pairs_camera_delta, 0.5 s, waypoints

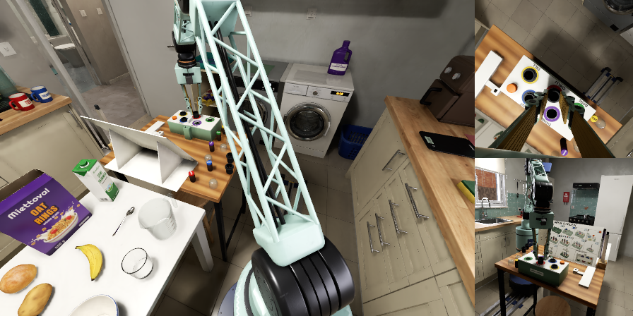R -242 -279 1060, 0 73 69, 99 -11 12, 31. Base. Camera 659, 0 -73 -69

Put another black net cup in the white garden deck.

position x=-1 y=+14 z=+14 rotation rx=+0.2 ry=+0.0 rz=+0.0 grip=-5 | base forward=+0 left=+0 turn_left=+0.0
